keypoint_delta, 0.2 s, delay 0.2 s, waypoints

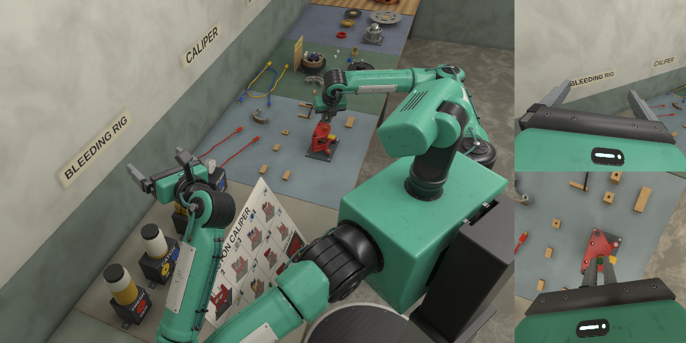R 209 946 1204, -4 96 29, 99 0 11, 12. L -258 600 640, -66 7 75, 74 22 64, 110. Base. Camera 1099, -4 71 70, 100 6 0

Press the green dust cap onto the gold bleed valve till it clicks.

R499507500512500501489500499 L499500499501501501501501501 B500500500
